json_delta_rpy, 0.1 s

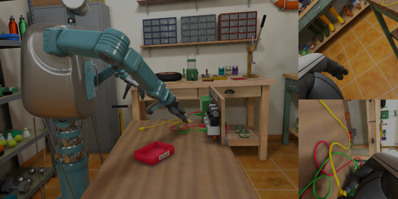R 585 -181 58, 63 -13 -77, 19 98 -1, 1, tips 16 36 124, 16 59 126, 7 45 62. L 341 284 87, -11 0 -99, -99 0 11, 96, tips 15 12 123, 21 -106 124, 4 -106 125. Base. Camera 394 -1218 371, 3 98 -20, 100 -4 -6

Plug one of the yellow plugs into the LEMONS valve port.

{"right": {"position": {"x": 1.3, "y": -0.4, "z": -0.9}, "rotation": {"roll": -0.1, "pitch": 0.0, "yaw": 0.9}, "grip": 0.00}}
